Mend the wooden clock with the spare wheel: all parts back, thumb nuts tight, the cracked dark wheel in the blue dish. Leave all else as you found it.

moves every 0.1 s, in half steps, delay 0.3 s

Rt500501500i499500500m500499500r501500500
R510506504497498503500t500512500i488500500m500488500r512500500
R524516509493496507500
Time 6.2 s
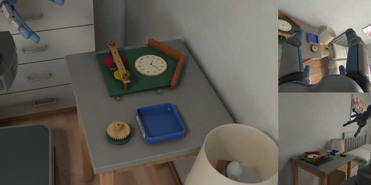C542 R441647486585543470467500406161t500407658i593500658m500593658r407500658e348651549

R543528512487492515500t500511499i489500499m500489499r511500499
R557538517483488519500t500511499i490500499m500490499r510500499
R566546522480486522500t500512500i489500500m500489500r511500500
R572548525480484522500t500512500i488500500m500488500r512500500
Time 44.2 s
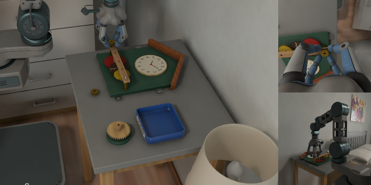C542 R484718562500600500565500576033t500474658i526500657m500526658r474500657e419622550

R500500500500612500500
R500500500500612500500
R500500500500612500500
R500500500500612500500
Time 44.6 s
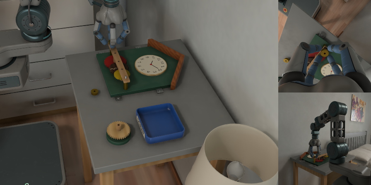C542 R484718562500600500600500504033t500474658i526500657m500526658r474500657e419622556

R500500500500612500500
R500500500500612500500
R500500500500612500500
R500500500500612500500
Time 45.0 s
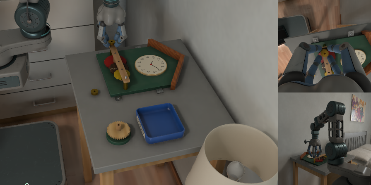C542 R484718562500600500571500430033t500474658i526500657m500526658r474500657e418623561

R499500499500614500500
R499500499500614500500
R500500500500612500500
R500500500500612500500
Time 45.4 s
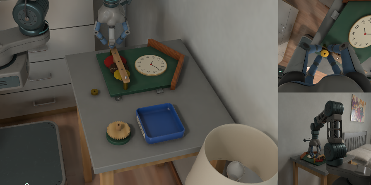C542 R484718562500600500497500400033t500474658i526500657m500526658r474500657e418623564

R500500500500592500500t500505500i495500500m500494500r505500500
R500500500500554500500
R500500500500524500500t500506500i495500500m500494500r505500500
Rt500501500i495500500m500494500r505500500
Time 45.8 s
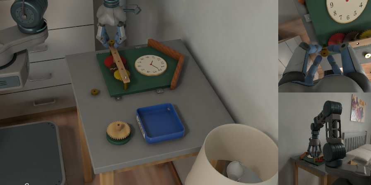C542 R484718561500600500425500434033t500474658i526500657m500526658r474500657e418623567

Ri498500500m500499500r501500500
Rt500507497i491500496m500490495r509500496
Rt500514494i482500491m500481490r518500491
R500500500500492500500t500517491i477500487m500476486r523500487
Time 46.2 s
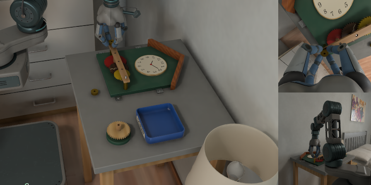C542 R484718562500600500415500448024t500478658i522500658m500521658r478500658e418623568

R500498500500452500500t500515492i479500488m500478487r521500488
R500498500500408500500t500514493i480500489m500479488r519500489
R500498500499384499500t500513494i481500490m500480489r518500490
R500498500499378499500i482500490
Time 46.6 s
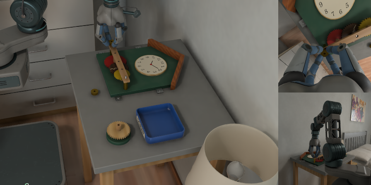C542 R484718562500600500418500442021t500480657i520500657m500519658r480500657e418623568

R500498500500378500500t500512494m500481490r518500491
R500498500501380501500i482500491r517500491
R500498500500380500500
R500498500500380500500i483500491
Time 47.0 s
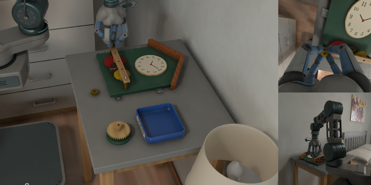C542 R484718562500600500488500401021t500480657i520500657m500519657r480500657e418623566

R500498500500378500500
R500498500500378500500
R500498500500380500500
R500498500500380500500
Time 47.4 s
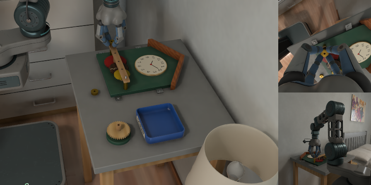C542 R484718562500600500569500427021t500480657i520500657m500519657r480500657e418623562

R499498501499380501500
R499498501499380501500
R500498500500380500500
R500498500501378501500
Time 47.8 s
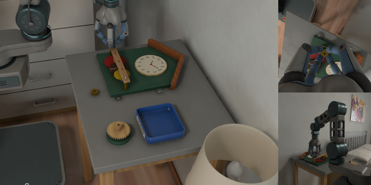C542 R484718562501600500600499507021t500480657i520500657m500519657r480500657e418622557

R500498500500378500500
R500498500500380500500
R497498500500380500500
R500498500500380500500
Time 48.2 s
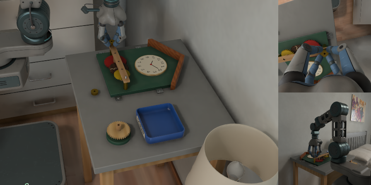C542 R484718562500600500558500582021t500480657i520500657m500519657r480500657e419622552

R500498500500380500500
R499498499500386500500t500509496i487500494m500486493r513500494
R500498500500424500500t500503499i496500498m500495498r504500498
R500498500500468500500t500499500i501500500m500501500r499500500
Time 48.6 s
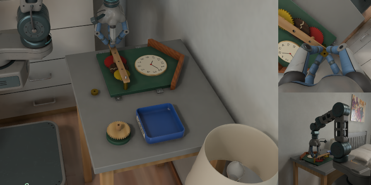C542 R484718562500600500474500596021t500480657i520500657m500519657r480500657e420622547

R500498500500494500500t500497500i503500500m500503500r497500500
R500500500500512500500t500495500i504500500m500504500r496500500
R500500500500554500500
R500500500500596500500t500498500m500504500
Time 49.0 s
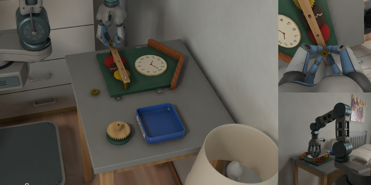C542 R484718562500600500434500575023t500479658i521500657m500521658r479500657e421622544

R500500500500616500500i502500500r498500500
R500500500500618500500
R500500500500618500500
R500500500500620500500t500499500
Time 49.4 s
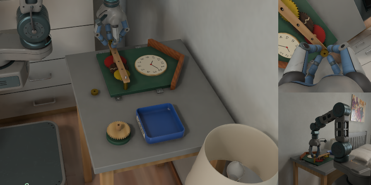C542 R484718562500600500475500597032t500474657i525500657m500525658r475500657e421622545

R500500500500620500500
R500500500500620500500
R499500499500618500500
R500500500500618500500
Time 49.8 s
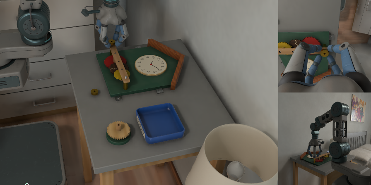C542 R484718562500600500558500581034t500474657i526500657m500526658r474500657e419622550

R500500500500618500500
R500500500500620500500
R500500500500620500500
R500500500500618500500
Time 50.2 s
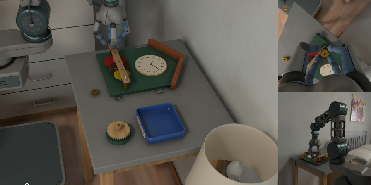C542 R484718562500600500600500507035t500473657i526500657m500527658r474500657e418622555

R500500500500618500500
R500500500500620500500
R500498500500620500500
R500498500500618500500
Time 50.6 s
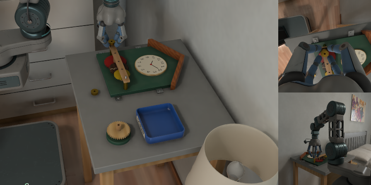C542 R484718562500600500570500428035t500473657i526500657m500527658r474500657e418622560

R499500499500618500500
R499500499500618500500
R500500500499620499500
R500500500500612500500t500505500i495500500m500494500r505500500
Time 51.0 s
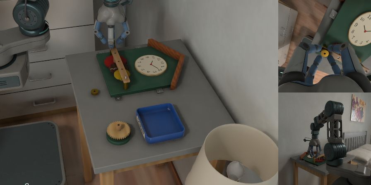C542 R484718562500600500490500401035t500473657i526500657m500527658r474500657e418623564

R500500500500578500500
R500500500500540500500t500505500i495500500m500494500r505500500
R500500500500516500500t500505500i495500500m500494500r505500500
Rt500501500i499500500m500498500r501500500
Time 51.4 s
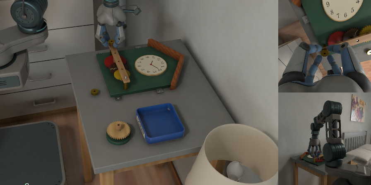C542 R484718562500600500420500440030t500476658i524500657m500524658r476500657e418623567

Rt500505498i492500497m500492496r507500497
R500500500t500509495i486500493m500485492r514500493
Rr513500493
R500500500500472500500m500487494r512500494
R500498500500426500500i488500494
R501498499500392500500i487500493m500487493r512500494
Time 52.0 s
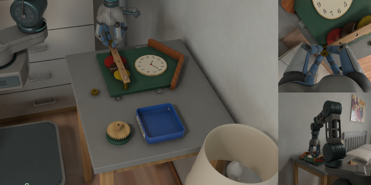C542 R484718562500600500414500449023t500478658i521500658m500520658r479500658e418623568

R501498499500380500500t500510495i485500492m500485492r514500493
R500498500500380500500t500511495i483500491m500483491r516500492
R500498500500380500500m500482490r517500491
R500498500500378500500i483500491
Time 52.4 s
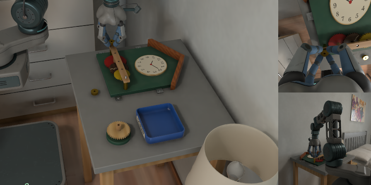C542 R484718562500600500436500423022t500479657i521500657m500520658r480500657e418623566

R500498500500378500500m500482491
R500498500500380500500
R500498500501380501500
R500498500501380501500
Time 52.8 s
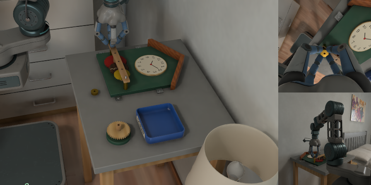C542 R484718561500600499530499405021t500479657i521500657m500519657r480500657e418623563

R500498500500380500500
R500498500500378500500
R500498500500378500500
R500498500500380500500
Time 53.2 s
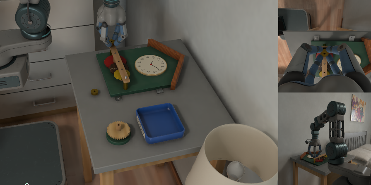C542 R484718561500600500593500463022t500479657i520500657m500519657r480500657e419622559

R500498500500380500500
R500498500500380500500
R500498500500380500500
R500498500500380500500
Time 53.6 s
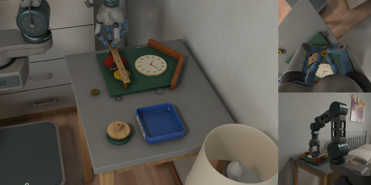C542 R484718562500600500588500548022t500479657i520500657m500519657r480500657e419622554

R500498500500380500500
R500498500500380500500
R500498500500378500500
R500498500500402500500t500506498i491500496m500491496r508500497
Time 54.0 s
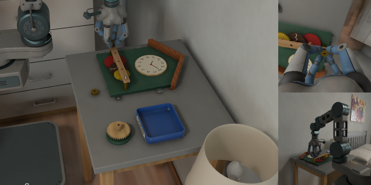C542 R484718562500600500529500596022t500479657i521500657m500519657r480500657e420622548

R500498500500448500500t500501500i499500500m500501500r499500500
R500498500500484500500t500498500i502500500m500502500r498500500
R501500499500502500500t500496500i504500500m500504500r496500500
R500500500500532500500e494500513
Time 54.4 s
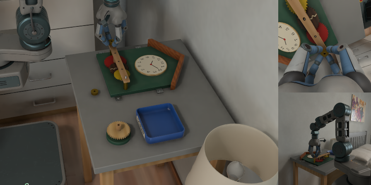C542 R484718562500600500440500580022t500479657i521500657m500520657r480500657e421622544

R500500500500576500500
R499500501500606500500m500502500
R499500499500618500500i501500500m500502500r499500500
R499500499500618500500t500499500r498500500
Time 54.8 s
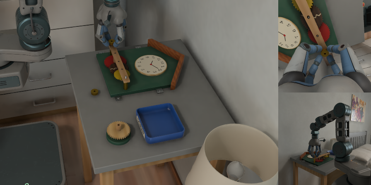C542 R484717561500600500442500581030t500475657i524500657m500524658r477500657e421623544

R500500500500618500500i501500500
R500500500500618500500m500501500
R500500500500620500500
R500500500500620500500
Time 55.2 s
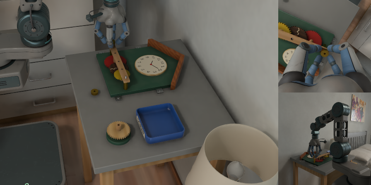C542 R484717562500600500519500598032t500474657i526500657m500525658r475500657e419622549

R500500500500618500500
R500500500500618500500
R500500500500618500500
R500500500500618500500
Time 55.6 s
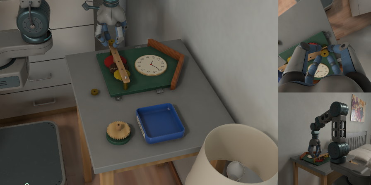C542 R484717562500600500582499557034t500474657i526500658m500526658r474500657e418622554

R500498500500618500500
R500498500500618500500
R500500500500618500500
R500500500500618500500
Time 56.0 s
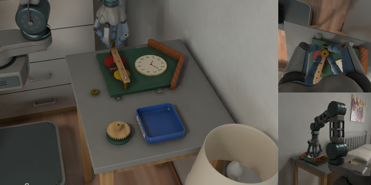C542 R484718562500600500593500465034t500474658i526500658m500526658r474500657e418623559

R500500500500618500500
R499500499500620500500
R499500499500620500500
R500500500500618500500
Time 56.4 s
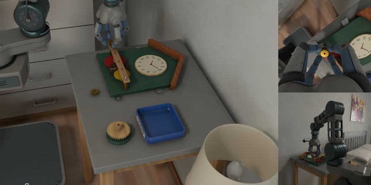C542 R484717562500600500533500406034t500474658i526500658m500526658r474500657e418623563

R500500500500618500500
R500500500500596500500t500505500i495500500m500494500r504500500
R500500500499558499500
R500500500499526499500t500505500i495500500m500494500r504500500
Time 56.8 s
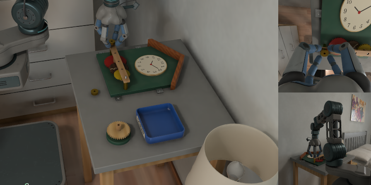C542 R484717561500600500449500414034t500474658i526500658m500526658r474500657e418623566

Rt500505500i495500500m500494500r504500500
Rt500501500i495500500m500499500r504500501
Rt500502499i499500499m500497499r501500500
Rt500506497i492500496m500491495r507500496
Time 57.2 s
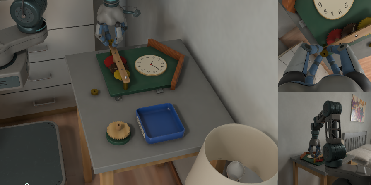C542 R484717562500600500415500448025t500478658i522500658m500521658r477500657e418623568

R500500500500492500500t500511495i486500493m500484492r513500493
R500500500500450500500t500513493i481500490m500480489r518500490
R500498500500404500500t500513494
R500498500500382500500r516500492
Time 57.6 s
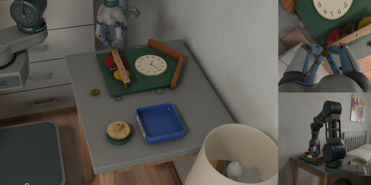C542 R484717562500600500415500448022t500479658i520500658m500520658r479500657e418623568

R500498500500378500500m500481490
R499498501500378500500
R499498501500378500500
R499498501501378501500
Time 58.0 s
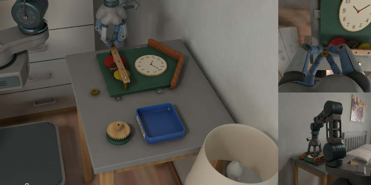C542 R484718562500600500467500406021t500480657i520500657m500519657r480500657e418623566

R500498500500378503500
R497498500500378500500
R497498500500378500500
R497498500500378500500
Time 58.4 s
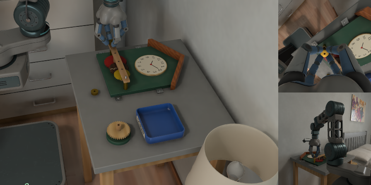C542 R484718562500600500552500415021t500480657i520500657m500520658r480500657e418623563

R499498499500378500500
R499498499500378500500
R499498499499378501500
R499498499499378501500
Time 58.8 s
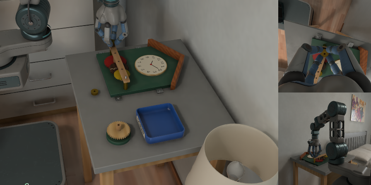C542 R484717562501600500599499488021t500480657i520500657m500520658r480500657e418623558

R499498499500378500500
R499498499500378500500
R499498499500378500500
R499498499499378501500
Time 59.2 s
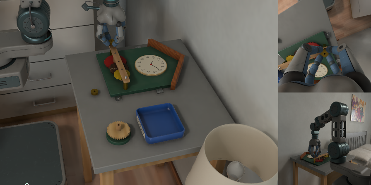C542 R484717562500600500572500570021t500480657i520500657m500520658r480500657e419622553

R500498500500378500500
R500498500500378500500
R500498500500386500500
R500500500500428500500
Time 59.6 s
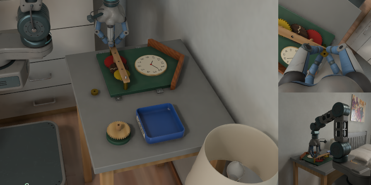C542 R484717562500600500501500600021t500480657i519500657m500520658r480500657e419622548

R500500500500472500500
hold
hold
R496476499500510500500
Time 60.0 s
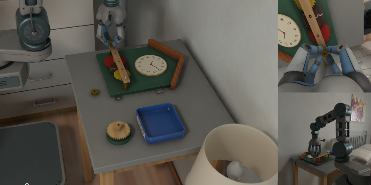C542 R484717562500600500433500574021t500480657i519500657m500520657r480500657e421623543

R487458494500518500500
R460464482500524500500
R432482471500530500500
R413496462500534500500e406510482
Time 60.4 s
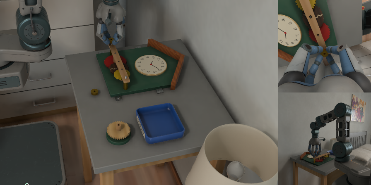C542 R483714561500600500434500575021t500480657i519500657m500520657r480500657e420623543

R410506459500534500500e403518485
R436514472500526503500e436516490
R467520486500518503500
R484522494499514501500
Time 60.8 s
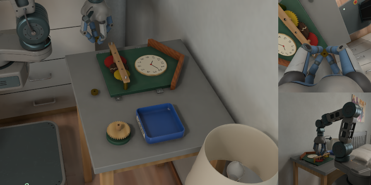C542 R469711555501600500452500588021t500480657i519500657m500520657r480500657e404623539

R484522494499512501500
R485522492500512500500e497500489
R488522492500512500500e509496449
R490536493500516500500e534488418
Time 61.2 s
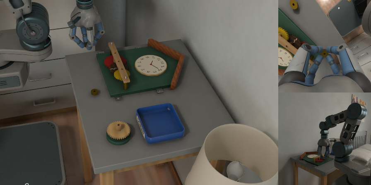C542 R461715552500600500465500594021t500480657i519500657m500520657r480500657e395626538

R493560496501520501500e559482426
R496570499501522501500e565482459
R499558501500518500500e553488483
R499540501501514499500e537494495
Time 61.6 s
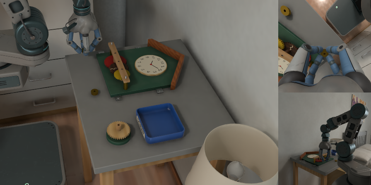C542 R459722550500600499475501597021t500480657i519500657m500520657r480500657e397625529

R500522500e520498499
R500510500t500507497i489500495m500488495r510500495e508498497
R500502500t500501499i498500499m500498499r502500499e504500496
R500498500t500498500i502500500m500502500r498500500e500500494
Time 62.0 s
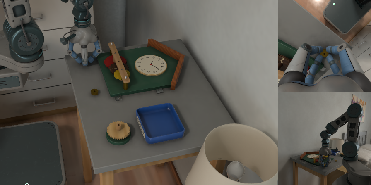C542 R458733550500600500487500599021t500480657i519500657m500520657r480500657e409622524

Rt500496500i504500500m500504500r496500500
Rt500493500i507500500m500508500r493500500
Rt500493500i507500500r493500500
Rt500496500i505500500r496500500
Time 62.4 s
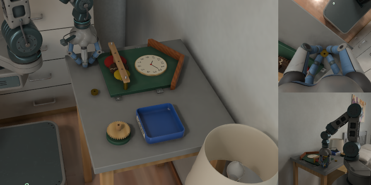C542 R459734550500600500487500599025t500478657i522500657m500522658r478500657e410622523

R500498500t500497500i504500500m500504499r497500500
R500482500500504500500t500495500i506500500m500505499r495500500
R500458500500510500500i505500500e478500477
R503432497500518500500m500503500e469500466
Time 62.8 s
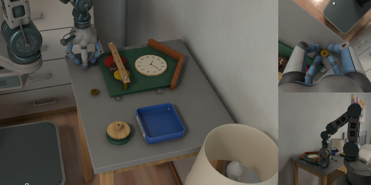C542 R459734550500600500487500599039t500471657i528500657m500529658r472500657e410622523

R507416495500524500500e467502468
R529418489500530500500
R556434478499534501500
R579460467500534503500
